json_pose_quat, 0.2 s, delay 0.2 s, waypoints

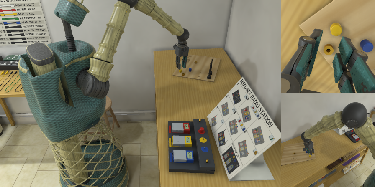R 759 -167 77, -1 -1 -100, 96 -28 -1, 30. Base. Camera -296 -1299 901, 43 70 -57, 83 -55 -5
{"arm": {"position": [0.759, -0.167, 0.077], "rotation": [0.002, 0.800, 0.600, -0.007], "gripper": 0.030}, "base": [0.000, 0.000, 0.000]}

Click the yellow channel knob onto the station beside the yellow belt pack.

{"arm": {"position": [0.771, -0.150, 0.064], "rotation": [0.001, 0.793, 0.609, -0.002]}}
